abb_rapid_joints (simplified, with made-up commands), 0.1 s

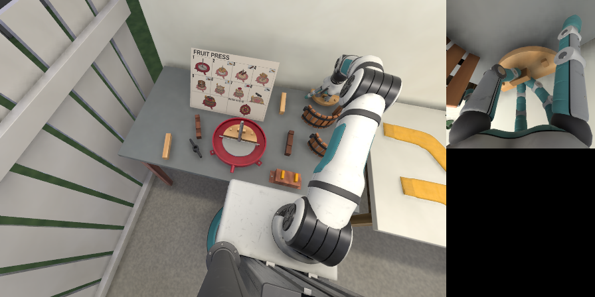R joints 12 67 57 -8 42 0, 802 -186 57, 23 -15 -96, 96 -10 24, 11, tips 0 -13 146, 97 -32 142, 7 12 146, -7 12 146, -102 -33 138. Torso joints 679. Base. Camera 4 200 843, 41 10 -91, 24 -97 0
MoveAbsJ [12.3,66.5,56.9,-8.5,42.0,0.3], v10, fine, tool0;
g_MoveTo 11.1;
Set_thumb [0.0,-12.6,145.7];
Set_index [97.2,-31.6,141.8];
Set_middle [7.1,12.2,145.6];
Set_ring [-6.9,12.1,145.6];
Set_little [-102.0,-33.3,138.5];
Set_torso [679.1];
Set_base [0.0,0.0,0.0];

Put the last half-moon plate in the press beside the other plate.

MoveAbsJ [12.2,64.3,57.6,-8.2,43.6,0.0], v200, fine, tool0;
g_MoveTo 0.0;
Set_thumb [0.0,1.5,137.0];
Set_index [101.4,-32.8,138.8];
Set_middle [1.4,1.6,138.9];
Set_ring [-2.5,0.9,139.6];
Set_little [-98.3,-32.1,140.5];
Set_base [0.1,0.2,0.0];
